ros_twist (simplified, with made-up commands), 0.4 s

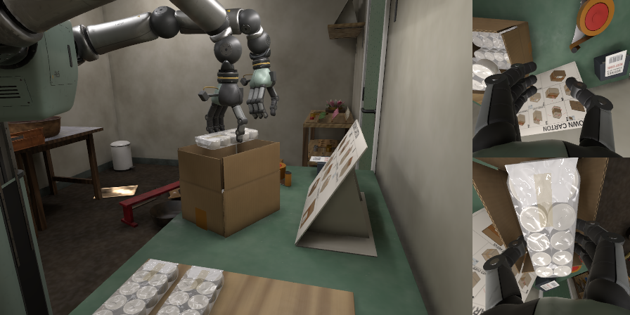R 569 -45 257, -3 5 -100, -56 83 6, 73, tips 0 -48 145, 23 43 147, 0 43 147, -23 43 147. L 731 103 295, 8 -10 -99, 83 56 1, 48, tips 0 34 145, 23 -32 147, 0 -32 147, -23 -32 146. Base. Camera 429 -936 427, 17 95 -26, 98 -19 -3

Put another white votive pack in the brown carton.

right_twist: {linear: {x: -0.027, y: 0.029, z: -0.231}, angular: {x: 0.42, y: 0.26, z: 0.00}}
right_gripper: {position: 0.058}
right_thumb: {thumb_x: 0.000, thumb_y: 0.000, thumb_z: 0.000}
right_index: {index_x: 0.000, index_y: 0.000, index_z: 0.000}
right_middle: {middle_x: 0.000, middle_y: 0.000, middle_z: 0.000}
right_ring: {ring_x: 0.000, ring_y: 0.000, ring_z: 0.000}
left_twist: {linear: {x: 0.002, y: -0.002, z: -0.001}, angular: {x: 0.00, y: 0.00, z: 0.00}}
left_gripper: {position: 0.048}
left_thumb: {thumb_x: 0.000, thumb_y: 0.000, thumb_z: 0.000}
left_index: {index_x: 0.000, index_y: 0.000, index_z: 0.000}
left_middle: {middle_x: 0.000, middle_y: 0.000, middle_z: 0.000}
left_ring: {ring_x: 0.000, ring_y: 0.000, ring_z: 0.000}
cmd_vel: {linear: {x: 0.000, y: 0.000}, angular: {z: 0.000}}
